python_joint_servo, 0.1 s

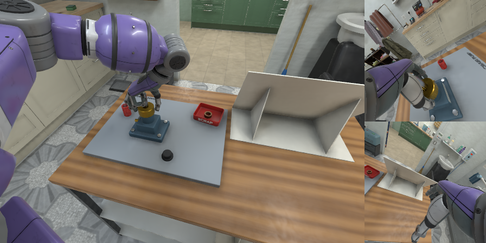R joints 115 57 -46 127 -100 110 -119, 428 -202 1181, 0 0 -100, 100 0 0, 96, tips 15 -12 123, 21 106 124, 4 106 125, -13 107 122. L joints 127 53 -115 94 80 -107 156, 473 377 938, 0 0 -100, 46 -89 0, 59, tips 15 -10 124, 24 -85 126, 6 -83 125, -10 -40 66. Torso joints 425. Base. Head 31 45. Camera 158 42 1310, 61 37 -71, 52 -86 0
right.servo_j([2.013, 0.988, -0.801, 2.223, -1.744, 1.924, -2.075])
right.gripper.move(0.096)
right.move_thumb(0.015, -0.012, 0.123)
right.move_index(0.021, 0.106, 0.124)
right.move_middle(0.004, 0.106, 0.125)
right.move_ring(-0.013, 0.107, 0.122)
left.servo_j([2.217, 0.925, -2.012, 1.636, 1.403, -1.865, 2.716])
left.gripper.move(0.059)
left.move_thumb(0.015, -0.010, 0.124)
left.move_index(0.024, -0.085, 0.126)
left.move_middle(0.006, -0.083, 0.125)
left.move_ring(-0.010, -0.040, 0.066)
torso.move(0.425)
base.move(0.000, 0.000, 0.000)
head.move(0.544, 0.783)

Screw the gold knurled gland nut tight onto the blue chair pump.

left.servo_j([2.217, 0.926, -2.013, 1.637, 1.400, -1.863, 2.713])
left.gripper.move(0.051)
left.move_thumb(0.015, -0.015, 0.124)
left.move_index(0.024, -0.081, 0.126)
left.move_middle(0.006, -0.078, 0.125)
